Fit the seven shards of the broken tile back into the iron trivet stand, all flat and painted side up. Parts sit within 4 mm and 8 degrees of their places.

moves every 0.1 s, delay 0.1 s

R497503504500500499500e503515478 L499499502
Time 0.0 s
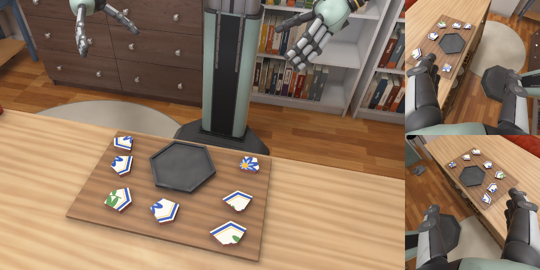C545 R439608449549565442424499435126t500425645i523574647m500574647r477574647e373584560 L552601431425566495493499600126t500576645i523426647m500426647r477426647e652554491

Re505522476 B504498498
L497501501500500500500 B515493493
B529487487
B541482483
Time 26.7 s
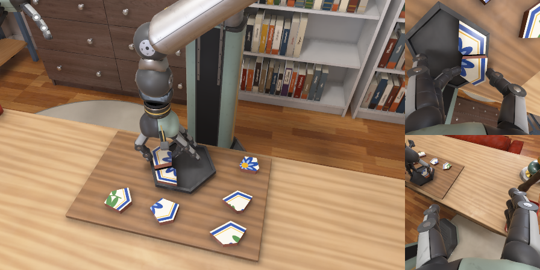C545 R378608451520565426404500474126t500425645i523574647m500574647r477574647e367596572 L475660394500600499401499483044t500534645i523413641m500472646r477413641e529544405

L499506502
L500506501
L501506501
L503505501
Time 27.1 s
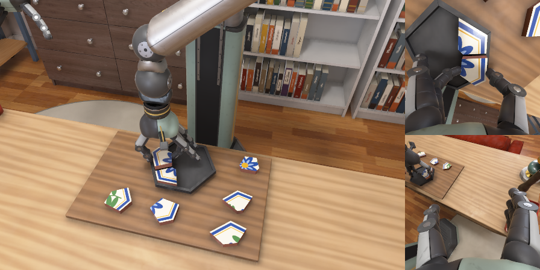C545 R378609451520565426404500474126t500425645i523574647m500574647r477574647e367596572 L475662394500600498401500483044t500534645i523413641m500472646r477413641e528545405

L502505501
L500505501
L497504500
L495502500
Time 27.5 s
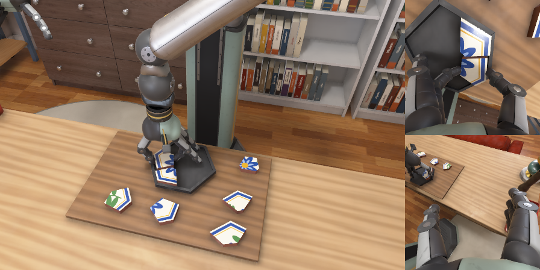C545 R378608451520565426404500473126t500425645i523574647m500574647r477574647e367596572 L476664394500600498401500483044t500534645i523413641m500472646r477413641e529546405

hold
hold
hold
hold
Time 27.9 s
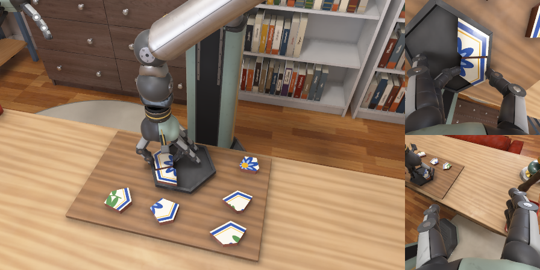C545 R378609451520565426404500474126t500425645i523574647m500574647r477574647e367596572 L475664394500600498401499484044t500533644i523413641m500471646r477413641e528546405

L498498501
L498495501
L499491501
L500490501500500499500
L499493501
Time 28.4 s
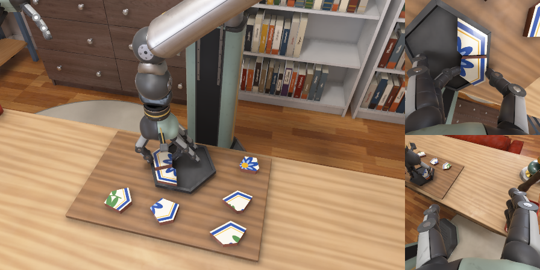C545 R378609451520565426404500474126t500425645i523574647m500574647r477574647e367596572 L475662394500600498401500484044t500533644i523413641m500471646r477413641e528545405

L498498501500500499500
hold
L499501501500500499500
hold
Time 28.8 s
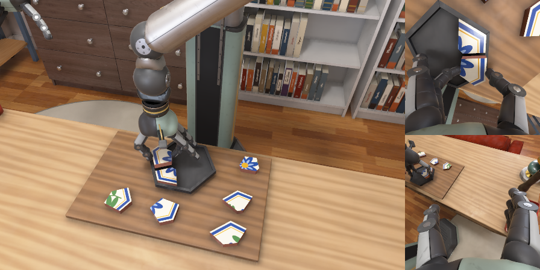C545 R378608451520565426404500474126t500425645i523574647m500574647r477574647e367596572 L475660394501600498401501483044t500533644i523413641m500471646r477413641e528544406

hold
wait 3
Lt500488498m500521494
hold
hold
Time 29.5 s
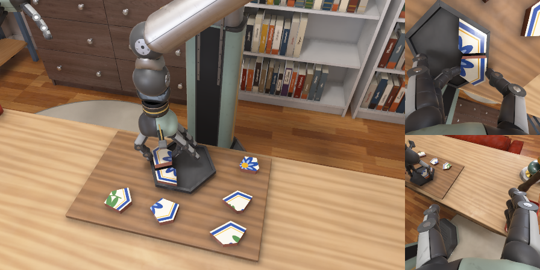C545 R378608451520565426404500474126t500425645i523574647m500574647r477574647e367596572 L475660394502600498401501483044t500533644i523413641m500471646r477413641e527544406

L499501500
L498502499
L498505500500499500500
L499506501
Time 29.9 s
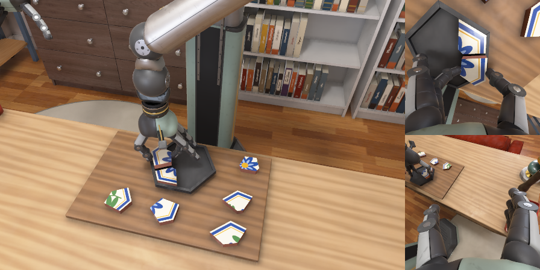C545 R378608451520565426404500474126t500425645i523574647m500574647r477574647e367596572 L474661394502600498401501483044t500534645i523413641m500472646r477413641e527544406

L501505501500500500500
L503504500
L503505501
L500506501
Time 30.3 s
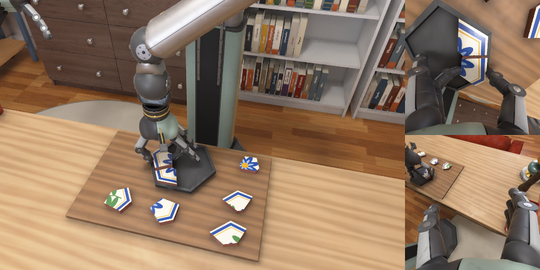C545 R378609451520565426404500474126t500425645i523574647m500574647r477574647e367596572 L475663394501600499401501483044t500534645i523413641m500472646r477413641e528546405

L497504500
L495502500
L495502500
hold
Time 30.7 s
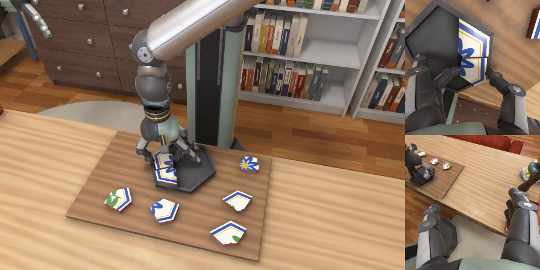C545 R378608451520565426404500473126t500425645i523574647m500574647r477574647e367596572 L475664394501600499401501483044t500533645i523413641m500471646r477413641e527547405

hold
hold
Lt500490498m500516496
L499501500501500500500t500497500m500505499
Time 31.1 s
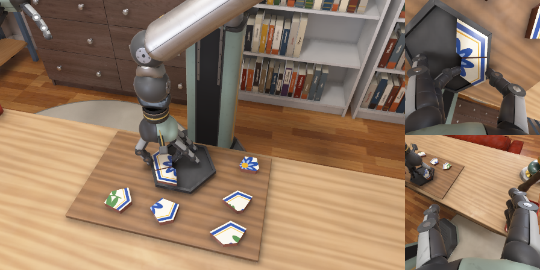C545 R378608451520565426404500474126t500425645i523574647m500574647r477574647e367596572 L475664394501600499401501483044t500533645i523413641m500471646r477413641e527547405

Lt500501500m500499500
hold
L499500501t500501500
L499499501t500502500m500500499
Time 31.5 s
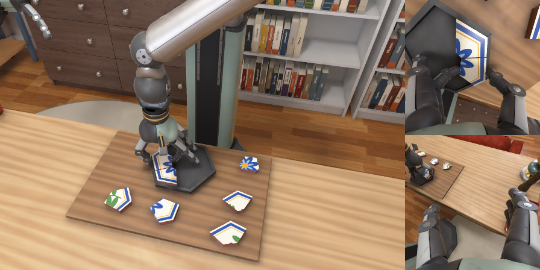C545 R378608451520565426404500474126t500425645i523574647m500574647r477574647e367596572 L474664393501600500401501483048t500534645i523413641m500469647r477413641e527547405

L499496501t500504500m500498500
L499493501t500507500i500495496m500492500r500495496
L499488501t500510500i500492494m500489500r500492494
L500486498499501499500t500511500i500488491m500488500r500488491
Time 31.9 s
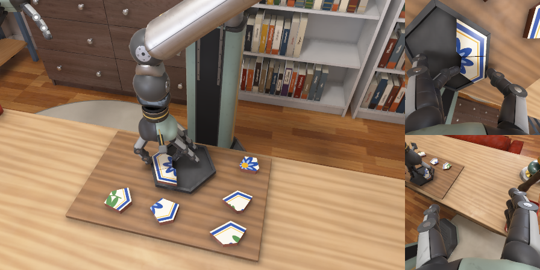C545 R378608451520565426404500474126t500425645i523574647m500574647r477574647e367596572 L474662394501600500401501483057t500539645i523411640m500465647r477411640e528545405

L501490490496506499500t500512500i500489492m500488500r500489492
L501496481493512499500t500511500i500492494m500490500r500492494e517498497
L502500466489520499500t500506500i500496496r500496496e520501496
L504501453485527500500i500498498r500498498e527506494
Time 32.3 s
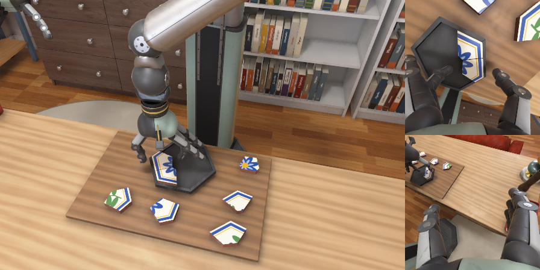C545 R378608451520565426404500474126t500425645i523574647m500574647r477574647e367596572 L475658389502600494400501492080t500550645i523400631m500452647r477400631e528543406

L505501448482530502500i500498498r500498498e543515491
L506502448482530503500i500497498r500497498e552520491
L506505459485523503500i500496496r500496496e546517494
L504509471489516504500i500498498r500498498e539516496
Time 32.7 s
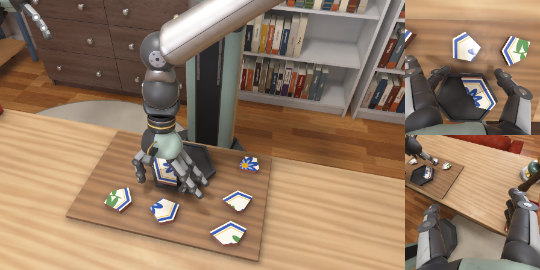C545 R378608451520565426404500473126t500425645i523574647m500574647r477574647e367596572 L478659365492595470407504537085t500552645i523399631m500449647r477399631e540549403

L501509486494509503500e530515497
L499507495e525514499
Le517509499
L499502501
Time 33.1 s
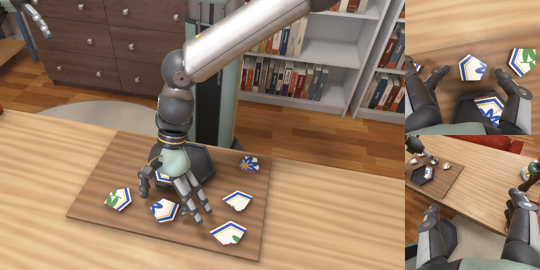C545 R378609451520565426404500474126t500425645i523574647m500574647r477574647e367596572 L479662359485592464412505547085t500552645i523397629m500449647r477397629e544554403

hold
hold
hold
L500506503500501500500t500496500m500503500
L501511503t500493500m500507500
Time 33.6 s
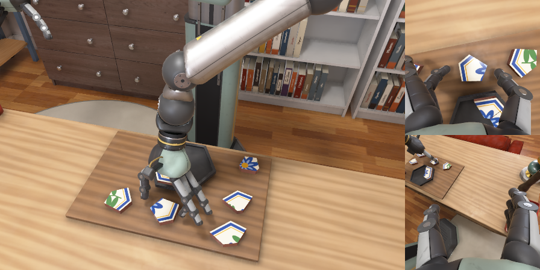C545 R378608451520565426404500474126t500425645i523574647m500574647r477574647e367597572 L479662359485592464412504547085t500552645i523397629m500449647r477397629e545555403

L501513503t500490500m500510500
L500512502t500490500m500511500
L500509501m500512500
L500505501t500495500m500511500
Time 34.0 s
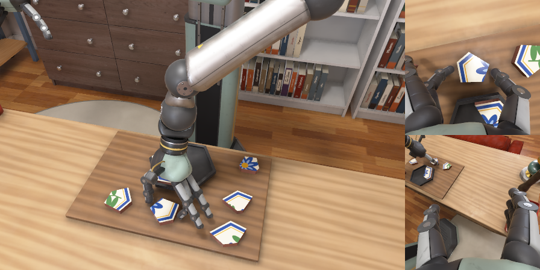C545 R378608451520565426404500474126t500425645i523574647m500574647r477574647e367596572 L480667360485592464412504548068t500544645i523397629m500459647r477397629e544557403

L499503501t500494500m500505500
Lt500495500m500499500
hold
L500502501i500501501m500509499r500501501
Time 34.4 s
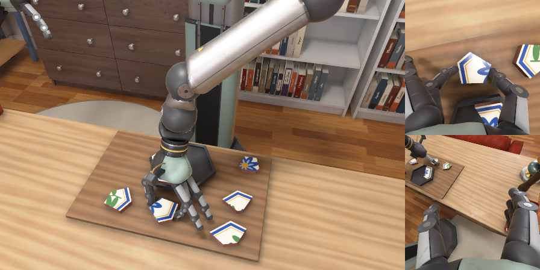C545 R378608451520565426404500474126t500425645i523574647m500574647r477574647e367596572 L479668360484592464412504548057t500540645i523397629m500465647r477397629e544558403

Lt500491499i500506505m500517497r500506505
Lt500486498m500522495
L500497501i500506505m500519495r500506505
L500491501t500484497i500506505m500519495r500506505
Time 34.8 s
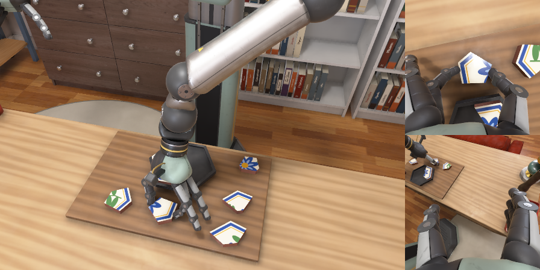C545 R378609451520565426404500474126t500425645i523574647m500574647r477574647e367596572 L480668360484592464412504548053t500540645i523402633m500469646r477402633e545558403

L500482501499501499500i500506505r500506505
L501477505500502499500i500507505r500507505
L507481515500509500500m500520495
L515490527500516500500
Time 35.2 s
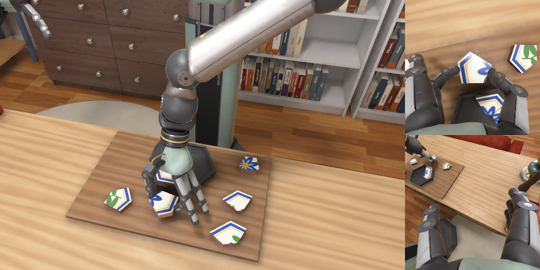C545 R378609451521565426404500473126t500425645i523574647m500574647r477574647e367597572 L480660361484592464414505551053t500539645i523410639m500469646r477410639e546553403

L523497540500524499500i500503502r500503502
L526499546500528499500i500504502r500504502
L521501539500523500500
L513502526500516500500e539499510
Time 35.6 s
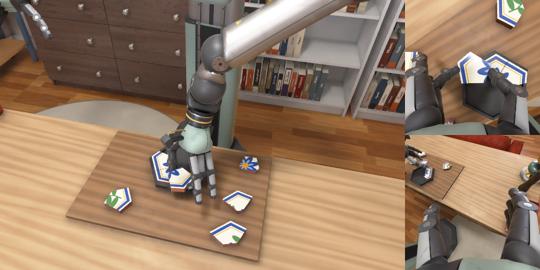C545 R378608451521565426404500473126t500425645i523574647m500574647r477574647e367597572 L490659378473592472437505577053t500539645i523414642m500468647r477414642e563549405

L505503513500508500500i500503502r500503502
L500503505i500504502r500504502
hold
L500501501501500500500
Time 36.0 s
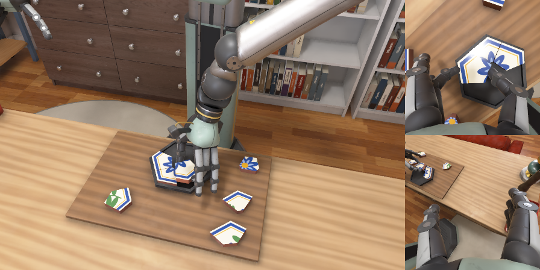C545 R378609451521565426404500474126t500425645i523574647m500574647r477574647e367596572 L492660382470592474445505583053t500539645i523419644m500468647r477419644e569549406

hold
L499500501i500502500r500502500
hold
Li500502501r500502501
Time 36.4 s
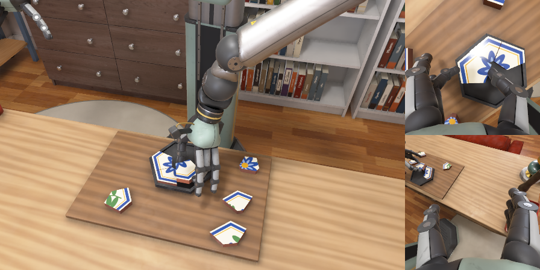C545 R378608451520565426404500474126t500425645i523574647m500574647r477574647e367596572 L492660382470592475445505583053t500539645i523421644m500468647r477421644e569549407

hold
hold
L500500500
L500501500
L500502500
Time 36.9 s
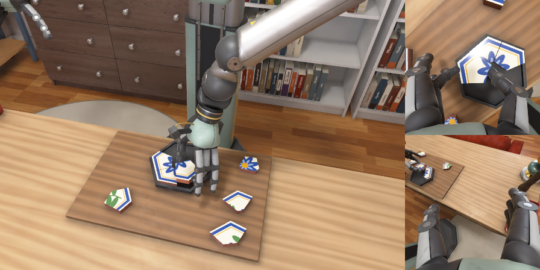C545 R378608451520565426404500474126t500425645i523574647m500574647r477574647e367596572 L492660382470592475445505583053t500539645i523422645m500468647r477422645e569549407

L500503500
L499504500
L499505501
L499505502
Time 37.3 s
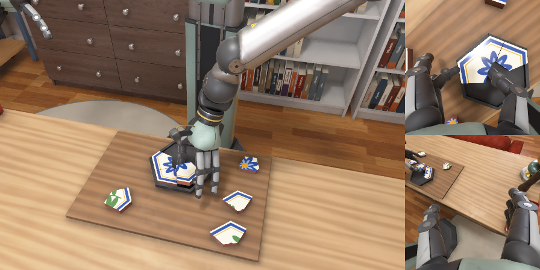C545 R378608451520565426404500474126t500425645i523574647m500574647r477574647e367596572 L493662382470592475445505583053t500539645i523422645m500468647r477422645e569550406

L499505502
L499505502
L499506502499500499500
L498504500498500498500
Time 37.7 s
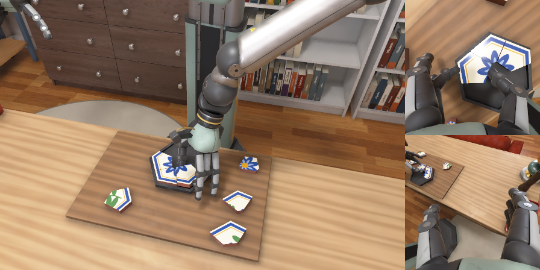C545 R378608451520565426404500474126t500425645i523574647m500574647r477574647e367596572 L493664382470592475445505583053t500539645i523422645m500468647r477422645e568551406

L498502499497500497500
hold
hold
hold
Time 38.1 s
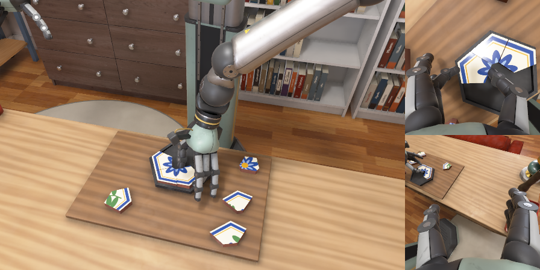C545 R378609451520565426404500474126t500425645i523574647m500574647r477574647e367596572 L493665382473592472445509583053t500539645i523422645m500469647r477422645e566551405

L499500500500500499500t500489498m500516496
L499500499t500496500m500505499
Lt500501500m500499500
hold
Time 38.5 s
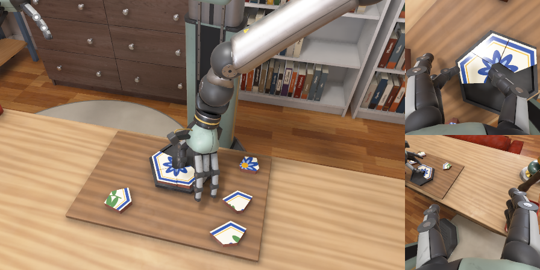C545 R378608451520565426404500474126t500425645i523574647m500574647r477574647e367596572 L493665381474593473446509583054t500540645i523422645m500468647r477422645e566551405

L499500500m500499500
L499499500t500500499m500499500
L499496501t500502500m500497500
L499492501t500506500i500492496m500491500r500492496
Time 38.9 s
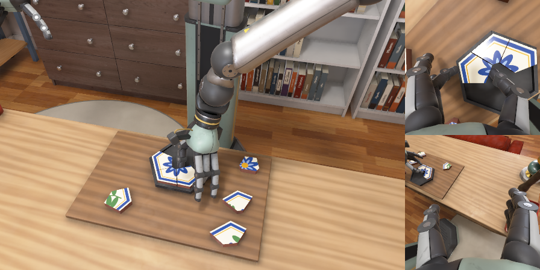C545 R378608451520565426404500474126t500425645i523574647m500574647r477574647e367596572 L493664381474592473446509583057t500542644i523422645m500467647r477422645e566551405

L499488501t500511500i500486492m500488500r500486492
L500486502501499499500i500481488m500489500r500481488
L502490500501493499500t500504500i500487491r500487491e518499505
L505496498502487498500t500499500i500489492r500489492e515509503
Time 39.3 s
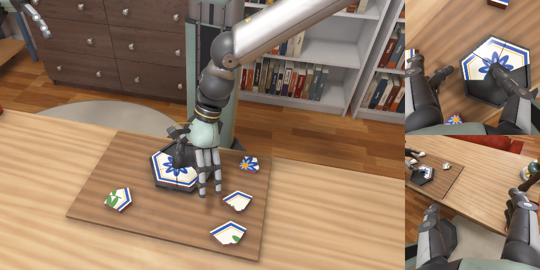C545 R378608451520565426404500473126t500425645i523574647m500574647r477574647e367596572 L494658381475593472442509581079t500552645i523405635m500454647r477405635e567548406

L509501496503479497500i500493495r500493495
L513501493504472496500
L514500492505468496500
L515500492506466496500i500498498r500498498
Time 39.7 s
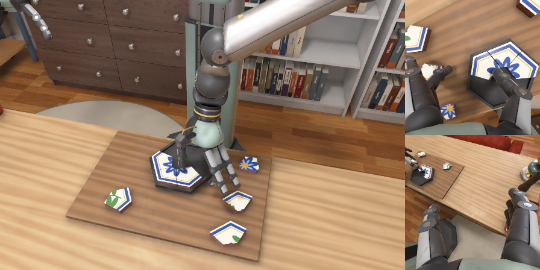C545 R378609451520565426404500474126t500425645i523574647m500574647r477574647e367596572 L499659378490595471416508554078t500549645i523399631m500453647r477399631e563549405

L515500492507466497500
L515500491507466498500
L516500491506466499500
L516500491506466500500
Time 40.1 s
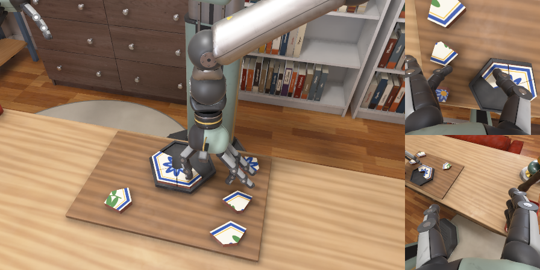C545 R378608451520565426404500474126t500425645i523574647m500574647r477574647e367596572 L506658374504598479401507513078t500549645i523399631m500453647r477399631e560550404

L516500491506466501500
L517500491506467501500e517504503
L517501491506467502500e517500503
L516500491506467503500
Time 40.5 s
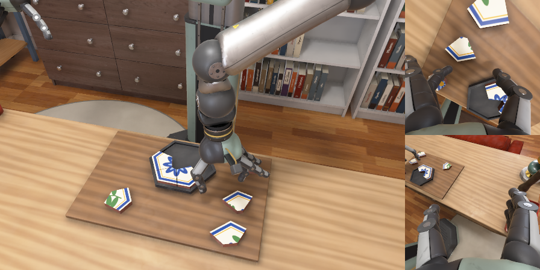C545 R378609451521565426404500474126t500425645i523574647m500574647r477574647e367597572 L515659370510599493410506458078t500549645i523399631m500453647r477399631e561552404

L516500491505467504500
L516502492504469504500
L512504494503475503500
L509508496502482502500
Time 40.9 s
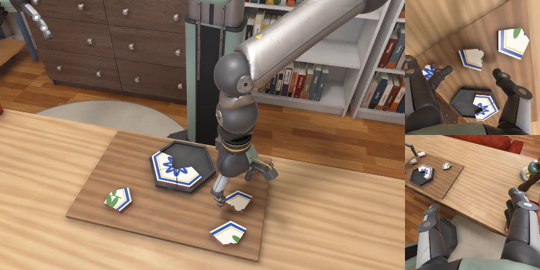C545 R378608451520565426404500474126t500425645i523574647m500574647r477574647e367596572 L521659366505600502434505425078t500549645i523399631m500453647r477399631e565554405

L503509499501491502500
L500507501500497501500
L499504502
hold
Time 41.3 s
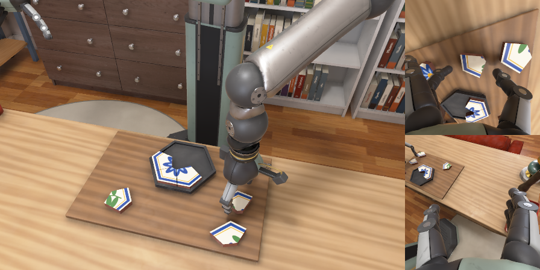C545 R378608451520565426404500474126t500425645i523574647m500574647r477574647e367596572 L523662366503600504444505417078t500549645i523399631m500453647r477399631e568557405

hold
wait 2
L499506502t500497500i500498498m500503500r500498498
L498511503t500493500m500507500
L498513503t500490500m500510500
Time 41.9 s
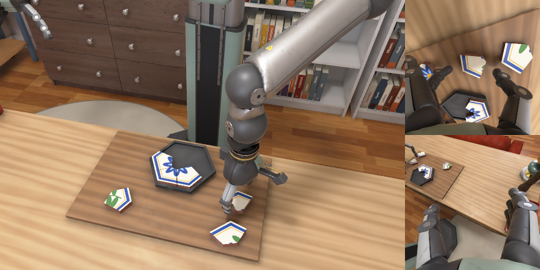C545 R378608451520565426404500474126t500425645i523574647m500574647r477574647e367596572 L523663366503600504443505418077t500549645i523399631m500454647r477399631e567558405

L498511502t500490500m500511500
L499508502t500490500m500512500
L499505502t500490500m500511500
L499502501t500489500m500505500
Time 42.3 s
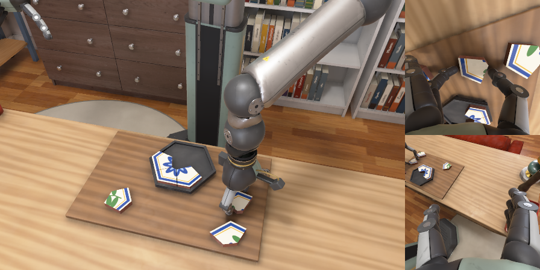C545 R378608451520565426404500474126t500425645i523574647m500574647r477574647e367596572 L523668366503600504443505418052t500537645i523400631m500468647r477400631e566561405

Lt500495500m500500499
Lt500498500i500498498m500506499r500498498
Lt500494498i500501500m500516496r500501500
Lt500489497i500504503m500523494r500504503
Lt500488497i500506504r500506504
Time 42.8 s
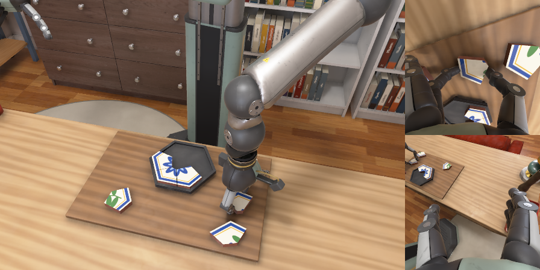C545 R378609451520565426404500474126t500425645i523574647m500574647r477574647e367596572 L523668366503600504443505418046t500534645i523401632m500470647r477401632e566561405

L499497502t500486497i500505503r500505503
L499492502i500503502r500503502
L499483501
L499478502500502500500
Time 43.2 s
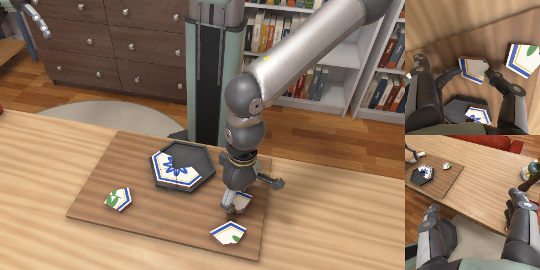C545 R378609451520565426404500474126t500425645i523574647m500574647r477574647e367596572 L523667366503600504443505418044t500534645i523412641m500472646r477412641e567560405

L497482504500506500500
L494488507500512499500
L490494511500521499500i500498499r500498499
L487498514500528500500e504492501
